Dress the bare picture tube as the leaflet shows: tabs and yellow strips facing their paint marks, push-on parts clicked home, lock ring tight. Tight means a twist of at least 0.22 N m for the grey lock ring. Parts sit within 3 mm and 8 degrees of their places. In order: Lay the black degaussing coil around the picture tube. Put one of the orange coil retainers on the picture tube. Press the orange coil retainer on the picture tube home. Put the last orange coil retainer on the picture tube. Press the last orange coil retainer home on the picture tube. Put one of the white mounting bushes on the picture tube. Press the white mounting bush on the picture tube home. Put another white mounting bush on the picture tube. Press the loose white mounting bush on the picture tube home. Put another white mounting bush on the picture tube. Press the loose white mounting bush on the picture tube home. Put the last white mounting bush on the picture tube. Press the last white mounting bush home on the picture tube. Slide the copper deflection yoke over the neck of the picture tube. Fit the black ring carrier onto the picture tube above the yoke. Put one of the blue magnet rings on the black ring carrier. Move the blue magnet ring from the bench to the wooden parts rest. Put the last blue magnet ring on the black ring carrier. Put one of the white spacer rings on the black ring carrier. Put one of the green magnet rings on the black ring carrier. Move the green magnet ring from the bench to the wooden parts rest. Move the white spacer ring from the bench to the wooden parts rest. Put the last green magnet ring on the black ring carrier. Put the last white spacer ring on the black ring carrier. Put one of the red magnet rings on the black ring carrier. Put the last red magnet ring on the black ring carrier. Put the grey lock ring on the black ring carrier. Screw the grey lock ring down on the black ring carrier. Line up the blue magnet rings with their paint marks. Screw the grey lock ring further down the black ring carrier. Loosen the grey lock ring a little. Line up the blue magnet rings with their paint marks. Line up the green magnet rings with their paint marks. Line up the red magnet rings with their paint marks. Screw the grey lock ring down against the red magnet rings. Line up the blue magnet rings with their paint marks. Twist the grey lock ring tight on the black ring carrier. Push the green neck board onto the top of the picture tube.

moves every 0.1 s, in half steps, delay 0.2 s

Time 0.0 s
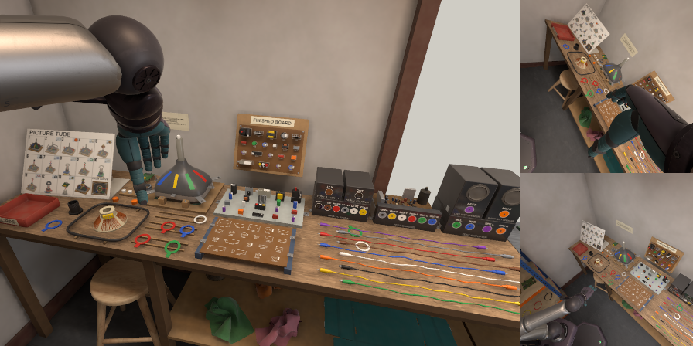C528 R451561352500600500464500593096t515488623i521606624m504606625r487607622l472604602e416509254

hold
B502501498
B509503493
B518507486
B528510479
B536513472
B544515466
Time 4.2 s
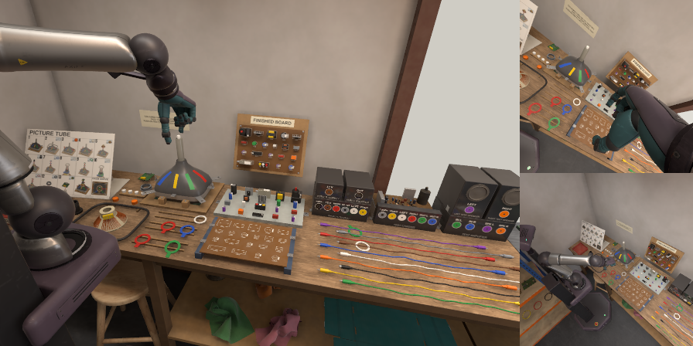C528 R442569428498600497511503599037t515509618i515580614m506544574r490540566l479539559e368509356

R388604560488438513500t500505497i500499500
R384608560492452512500t501517494i502487495m500500498r500500497l500501498
R381608559494470507500t501505498i501495498m500500499r500500499l500501500
R380610555497488503500t501512495i502487494m500500498r500500498l500500498
R380610551500502500500t500496501i500500501m500500501r500500501l500499501
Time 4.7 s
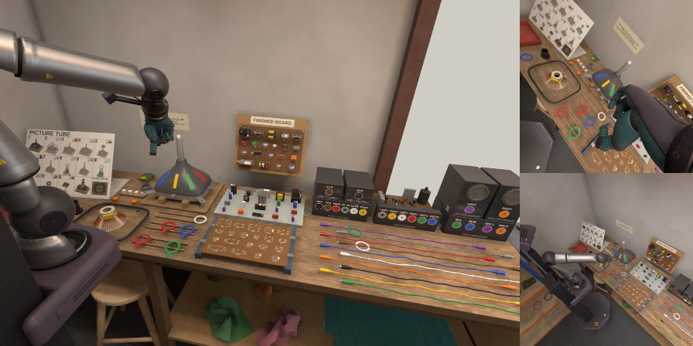C528 R420590440493599488474509596012t516527605i518566605m506544573r490540565l479540558e376508361

R379612547501514497500i499505503
R379614542502520495500m500500502
R380614538504526494500t500497501r500500501
R379614532504530494500
R399598522504528494500
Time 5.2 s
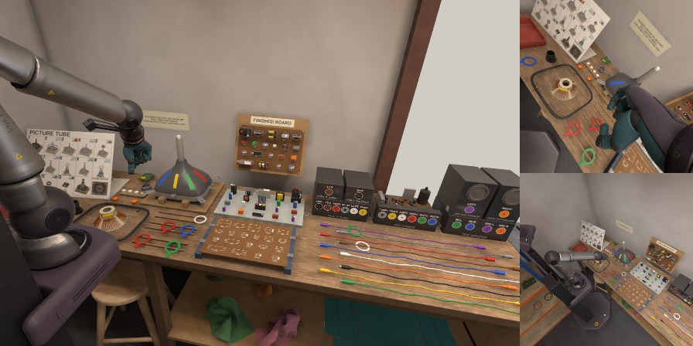C528 R396612450494599488480511597018t516524606i517570608m506543574r490540566l478539559e380507364

R428570513505522496500
R455544507503516497500
R471528503504510499500
R475522501502508499500
R477522500502508499500
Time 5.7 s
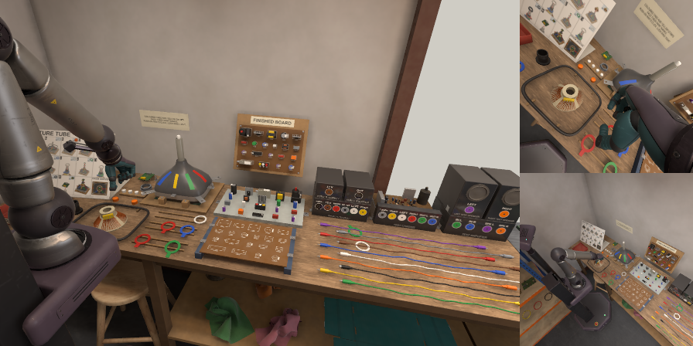C528 R381627453496599490495509599019t517523606i517571608m506543574r490540566l478539559e385506374

R477522500501508497500
R477522500501508497500
R477522500
R477522500502506499500
R475524501502508499500
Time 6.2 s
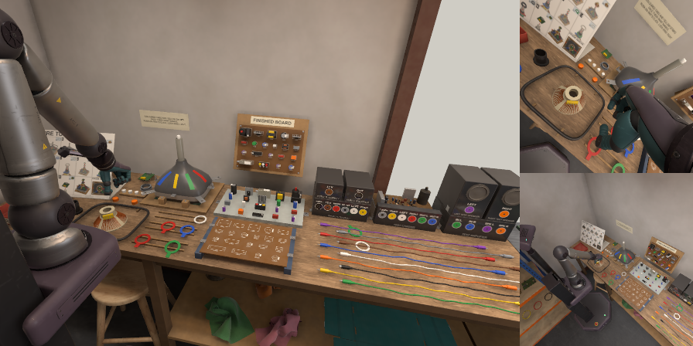C528 R376632454496600491500509600019t517523606i517571608m506543574r490540566l478539559e384507379

R471528498502508499500
R468532495501510497500
R466536496501510497500
R466536494501510497500
R466536494501508497500
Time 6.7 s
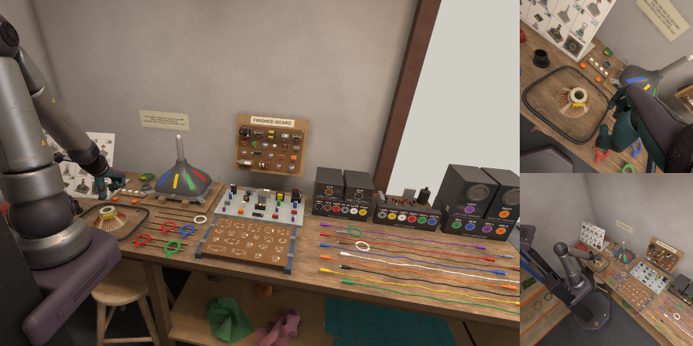C528 R371637454496600492506508600019t517523606i517571608m506543574r490540566l478539559e375508386

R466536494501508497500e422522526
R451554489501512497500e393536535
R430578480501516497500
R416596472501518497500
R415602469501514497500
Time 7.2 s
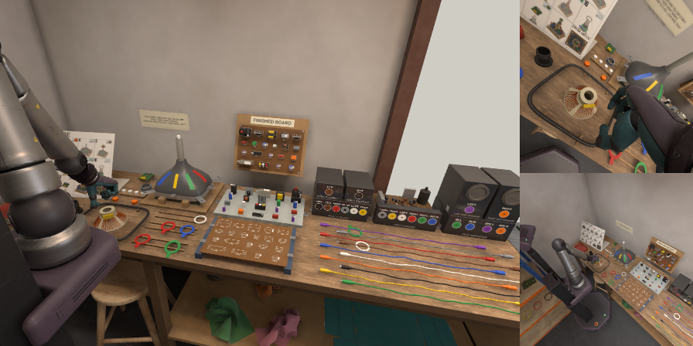C528 R362647453498600492513508599019t517523606i517571608m506543574r490540566l478539559e356513393

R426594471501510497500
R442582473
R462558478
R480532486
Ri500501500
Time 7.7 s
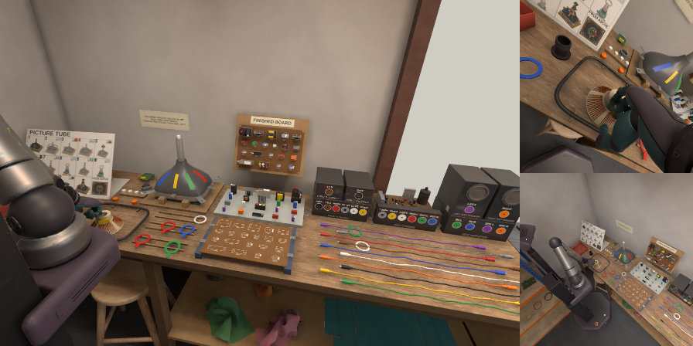C528 R347665448499600493520507598018t517523606i517570608m506543574r490540566l478539559e331529398

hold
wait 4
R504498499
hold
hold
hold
